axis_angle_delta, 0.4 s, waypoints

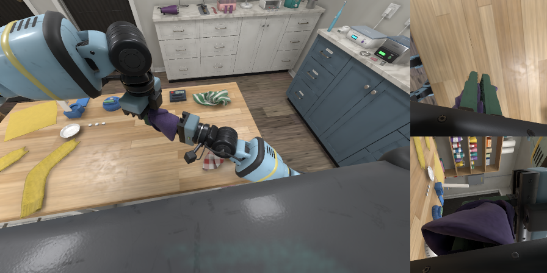R 447 76 1058, 45 88 13, -18 -6 98, 13. L 462 104 1048, 7 13 -99, 90 -44 1, 6. Base. Head -10 55. Camera 140 -12 1381, 57 -10 -82, -17 -99 0

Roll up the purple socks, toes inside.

right position: -0.4 -0.9 -0.1; rotation: -0.40 -0.02 0.92 0.2; gripper: 1.3
left position: 0.0 -0.1 0.0; gripper: 0.5
base: 0.0 0.0 0.0
